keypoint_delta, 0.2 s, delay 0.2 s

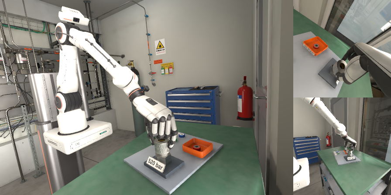R 33 257 525, 1 100 0, 79 0 -62, 32, tips 20 29 176, 21 102 178, 9 64 89, -15 60 79, -31 59 72. Base. Camera 364, -1 14 99, 99 10 0

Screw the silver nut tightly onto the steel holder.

R500500500518500497479500501t504521496i503477494m500500500r500501500l501500500 B500500500
